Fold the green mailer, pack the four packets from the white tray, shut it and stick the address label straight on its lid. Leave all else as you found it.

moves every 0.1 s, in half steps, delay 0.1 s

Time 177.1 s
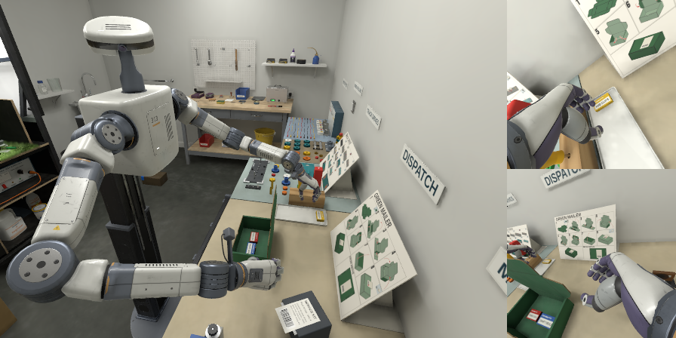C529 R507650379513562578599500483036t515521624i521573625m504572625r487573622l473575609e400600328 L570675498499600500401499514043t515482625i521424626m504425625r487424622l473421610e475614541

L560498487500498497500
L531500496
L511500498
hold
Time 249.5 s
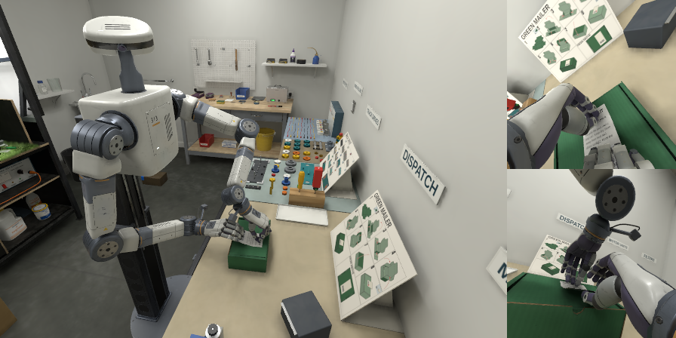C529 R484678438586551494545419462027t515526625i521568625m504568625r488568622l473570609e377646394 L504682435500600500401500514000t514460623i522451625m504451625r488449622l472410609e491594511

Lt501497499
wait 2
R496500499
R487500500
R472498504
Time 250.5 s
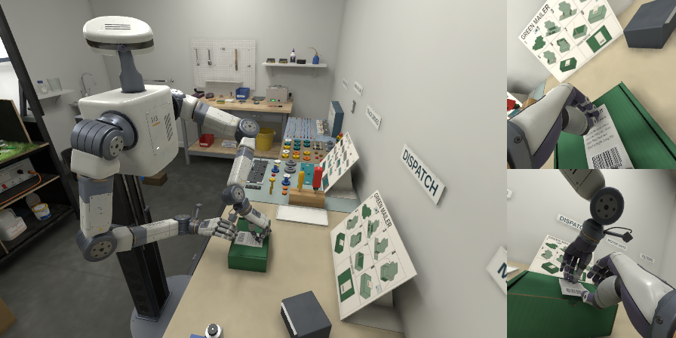C529 R477677438585551493546419463027t515526625i521568625m504568625r488569622l473570609e371645393 L504682435500600500401500514000t514460623i522451625m504451625r488449622l472410609e491594511

R464514501478486516500
R471516498473484520500e478488466
R474518498473484520500 Lt501497500
R480514500477486518500
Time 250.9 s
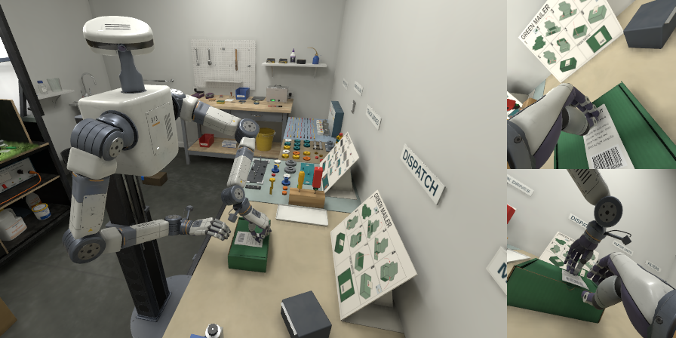C529 R468680439581558492556420478027t515526625i521568625m504568625r488569622l473570609e365642389 L504682435501600500401500514000t514460623i522451625m504451625r488449622l472410609e491594511

R487510500484490511500
R493506500491496506500 Lt502492497i499503499m500501499
Lt502487495i499506497m500503498
Lt502487495
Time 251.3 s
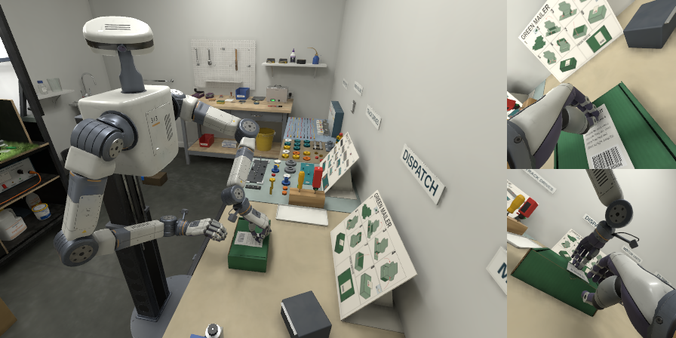C529 R465682439576564490563423492027t515526625i521568625m504568625r488569622l473570609e363641385 L504682435500600500401500514000t514459624i521451625m504451625r488449622l472410609e491594511

R503500500 Lt503487496i499506498
hold
hold
R507512500
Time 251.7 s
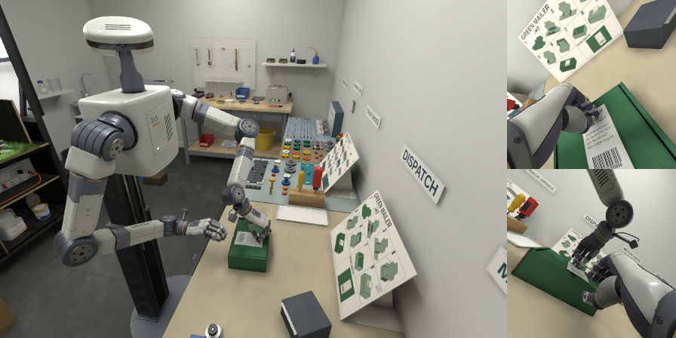C529 R465682439576564490563423492027t515526625i521568625m504568625r488569622l473570609e363641386 L504682435500600500401500514000t513458623i521451625m504451624r488449622l472410609e491594511

R512526501
R520540500
R523548500
R521538498 L498506503
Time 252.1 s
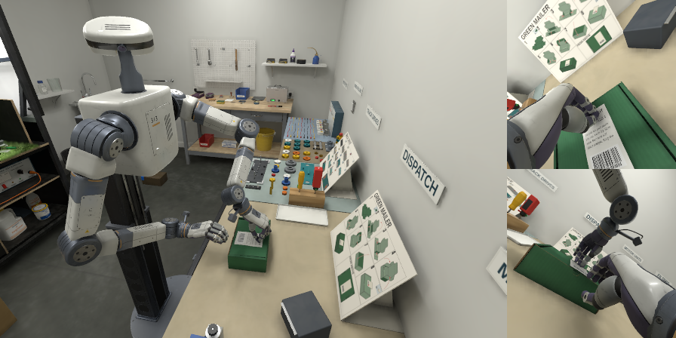C529 R467687439576564490563423492027t515526625i521568625m504568625r488569622l473570609e365642387 L504682435500600500401500514000t513458623i521451625m504451624r488449622l472410609e491594511

R514522498 L496506505
R508508499 L490506507
L485508506i499507497
L485508506502502501500
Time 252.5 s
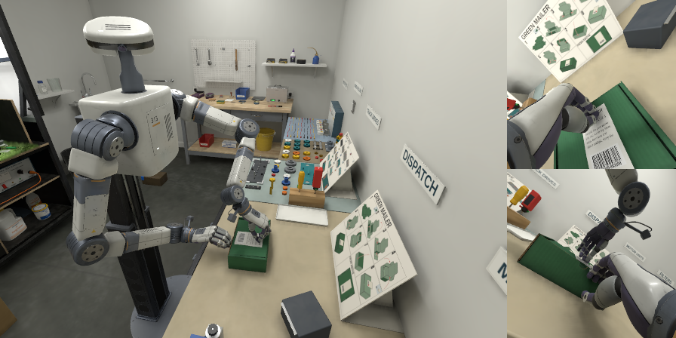C529 R470692439576564490563423491027t515526625i521568625m504567625r488569622l473570609e369644389 L504682435501600500401501513000t514457623i521450625m504451625r488449622l472410609e491595512

L488508506e494514508
hold
hold
hold
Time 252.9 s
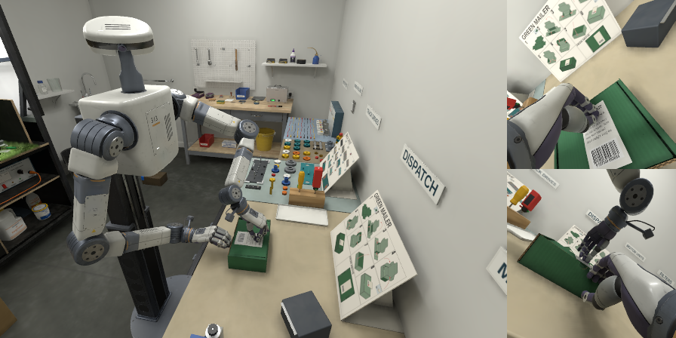C529 R470692439576564490563423492027t515526625i521568625m504567625r488569622l473570609e369643389 L502682436501600500401501514000t514457623i521450625m504450625r488449622l472410609e490596513

Rm501501500 L489508504t502497499i500503499m500501500
L481508506t501500499i500502499m501500500
L467508508i500502499
Rm500501501 L457508510t501499499
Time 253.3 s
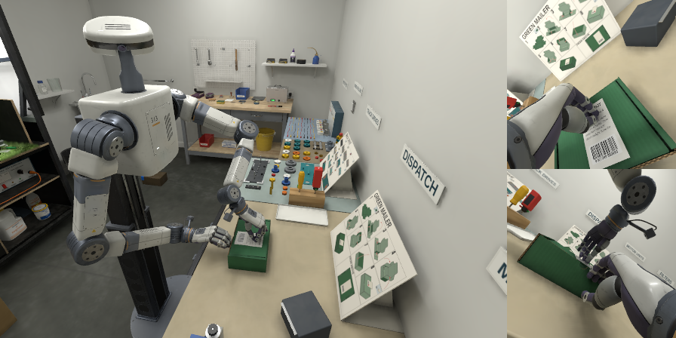C529 R470692439576564490563423491027t515526625i521568625m504568625r488569622l473570609e369643389 L500682436501600500401501514000t514458623i521449625m504450625r488449622l472410609e490596513

L450508510m500501500
L448508509t502494498i499505498m500502499
L448510509t502488496i499508497m500504498
L450510510502498501500i499508497e483534510
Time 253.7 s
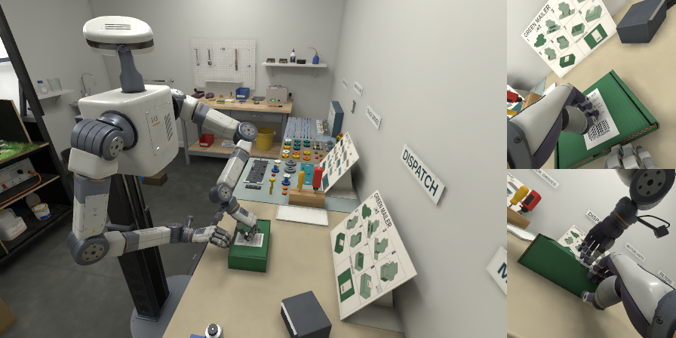C529 R470692439576564490563423491027t515526625i521568625m504568626r488569622l473570609e369643389 L491682438501600500401501514000t514458623i521449625m504450625r488449622l472410609e489599513

L457506508i499508497e483534510
L464504508e488522506
L479494504e499502502
L490482503
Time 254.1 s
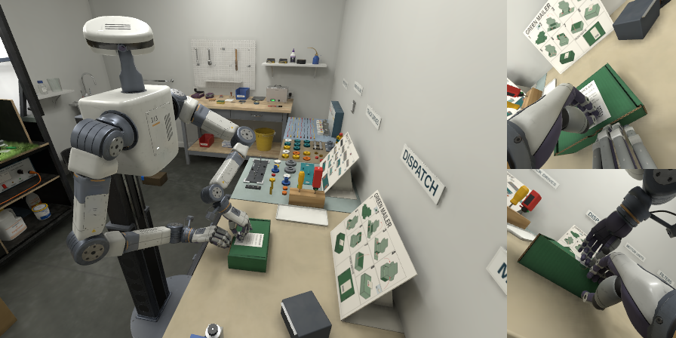C529 R470692439576564490563423492027t515526625i521568625m504568626r488569622l473570609e369643389 L483682439501600500401501513000t514456623i521449625m504450625r488449622l472410609e486604515

R500500500m499500500 L499474502
R497500500 L502476501t502497500i500504499m500501500
R489496502 L502484501t501500500i500502499
R480494503 L500494500i500502499m500501500
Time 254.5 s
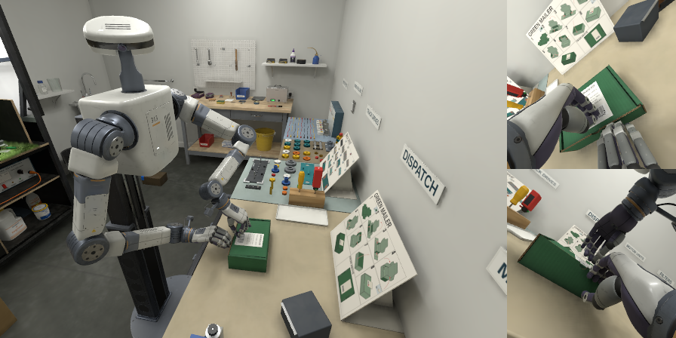C529 R470692439576564490563423492027t515526625i521568625m503568626r488569622l473570609e369643389 L483678439500600501401500513000t514457623i521449626m504450625r488449622l472410609e487603515

R475492504m501500500
R479494502
R487496500
hold
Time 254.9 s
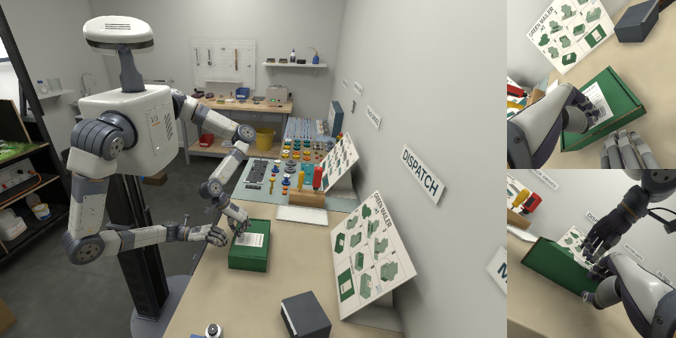C529 R465690439576564490563423492027t515526625i521568625m504568626r488569622l473570609e366642388 L483678439500600501401500513000t514458623i522449625m504450625r488449622l472410609e487602515

hold
hold
R491492498t500488500i500511501m500511500r500511500l500511500 L504488501t501502500i500498500m500497500r499497500
R479480494500500503500t500482500i500517501m500517500r500517500l500518500 L510476507t500516502i501484503m499486502r499488501
R467466478502500507500i500515500r500513500e465478464 L517462530t500531502i502468502m500469502r498473502
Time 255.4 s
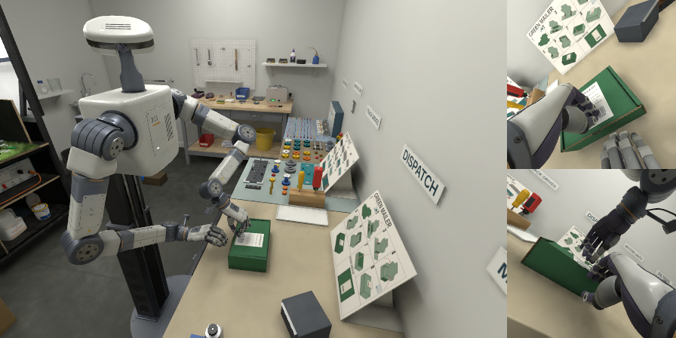C529 R465690439576564490564423492031t515524625i521570625m504570626r488571622l473572610e365642388 L483677439500600501401500513000t514459623i522449625m504450625r488448622l472410609e487602515

R462454457502500511500r500508500e454468445 L522458554t500533501i499468500m500468500r499470501e516460559
R466444439502500514500e451458433 L525460579t501523499i498478497r500480499e512454584
R476438429502500517500 L526468595m500488498e504454601
R489430424502500517500 L525472604m500495499r501492498e494454611
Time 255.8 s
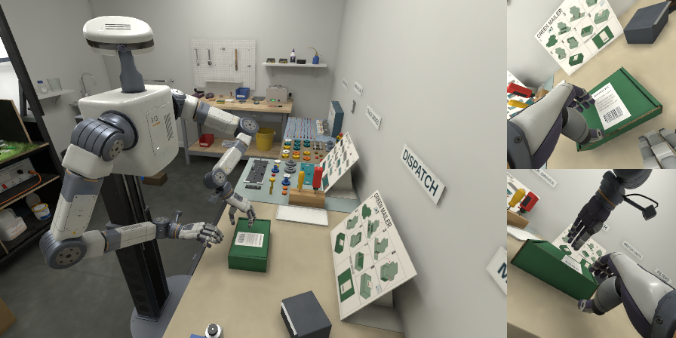C529 R458682432571569491569428491062t515508625i521585625m504585626r488585622l473588609e357636379 L487669448501600501401500513061t514491625i521415626m504417626r486418623l472409609e490595526

R499426424501500518500 L525472606t500501500r501494499e485452614
R503438440502500514500 L525470604e476452612
R501456458500500510500 L524474598e469452607
R500478480 L518480576e472460584
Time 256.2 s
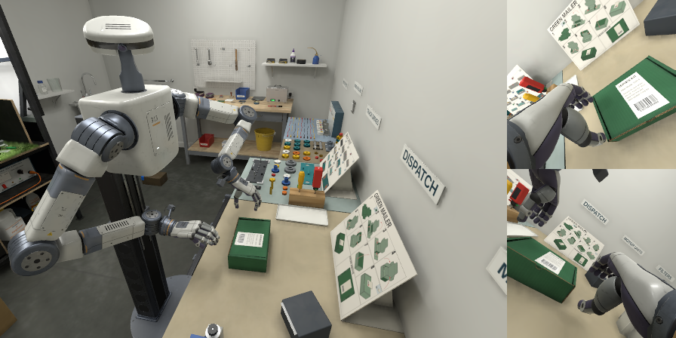C529 R456668418563578492577437490062t515508625i521585625m504585626r488586622l473588609e351626365 L492664469500600501401500513069t515495624i521412625m504412625r487411621l472409609e487586548

L512484554
R501500498500500500500 L507492528
hold
hold
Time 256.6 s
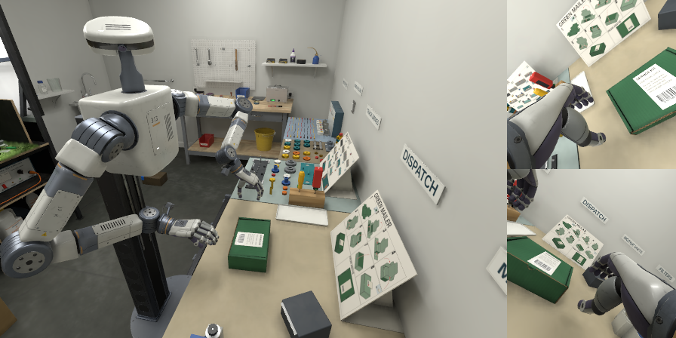C529 R456666415561579492578439490062t515508625i521585625m504585626r488586622l473588609e351625363 L494660481500600500401500513069t515495624i521412625m504412625r487411621l472409609e482580560

hold
hold
hold
hold
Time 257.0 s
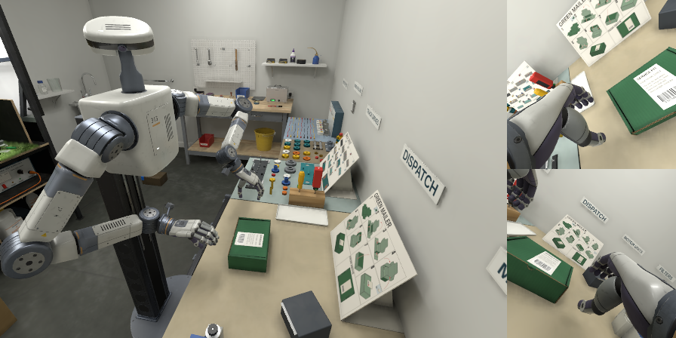C529 R456666415561579492578439490062t515508625i521585625m504585626r488586622l473588609e351625363 L494660481500600501401500513069t515495625i521412625m504412625r487411621l472409609e482580560

hold
hold
hold
hold
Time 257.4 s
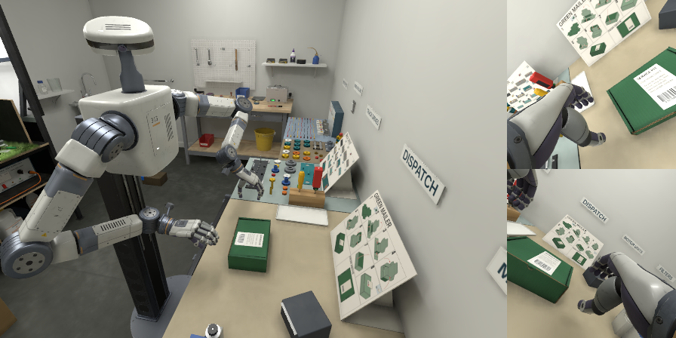C529 R456666415561579492578439490062t515508625i521585625m504585626r488586622l473588609e351625363 L494660481500600501401500513069t515495625i521412625m504412625r487411621l472409609e482580560

hold
hold
hold
hold
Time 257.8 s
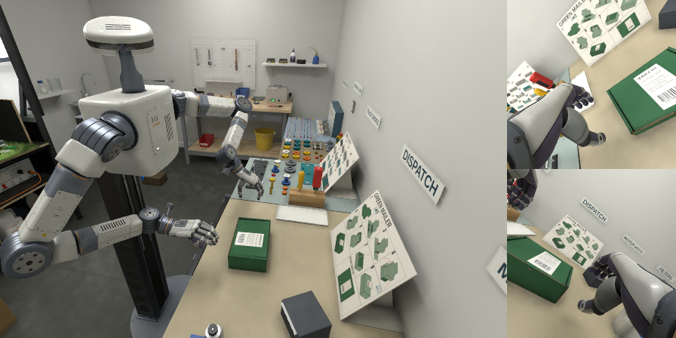C529 R456666415561579492578439490062t515508625i521585625m504585626r488586622l473588609e351625363 L494660481500600501401500513069t515495625i521412625m504412625r487411621l472409609e482580560

done
